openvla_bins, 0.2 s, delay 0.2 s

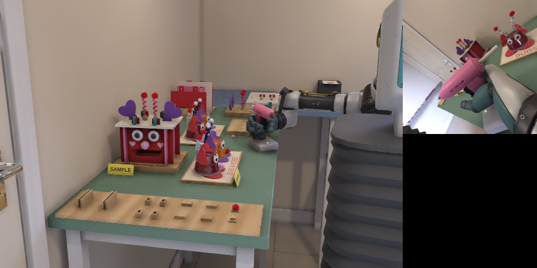R 184 -17 1390, -11 33 -94, -99 -6 9, 13, tips 13 10 125, 20 40 115, 5 37 106, -8 23 74, -17 25 85. Base. Camera 434, 0 -96 -27

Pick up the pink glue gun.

128 128 128 128 128 128 0 127 126 129 128 127 126 128 128 128 128 128 128 129 128 127 128 128 128
